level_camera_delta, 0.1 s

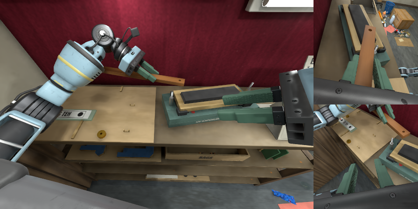R 139 170 152, -69 58 43, 53 1 85, 36. L -11 257 390, 80 55 -22, -27 0 -96, 29. Base. Camera 427, 0 73 68, 100 0 0

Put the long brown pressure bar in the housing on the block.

R500500500 L550490483500500500492 B500500500
